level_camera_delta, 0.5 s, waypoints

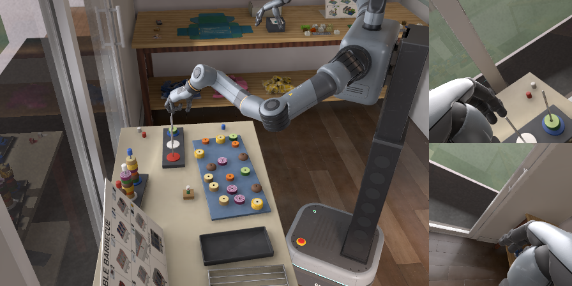R 254 728 1923, 0 100 0, -89 0 46, 96, tips 17 -13 122, 29 106 123, 6 107 125, -18 107 121. L -151 911 1463, 0 98 19, 100 1 -2, 42, tips 17 -18 124, 26 -76 125, 6 -76 124, -13 -40 67. Base. Camera 1121, -1 60 80, 100 1 0

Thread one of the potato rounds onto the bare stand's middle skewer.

R500500501 L580588350485501500501t500500500i500500500m500500500r500500500 B500500500
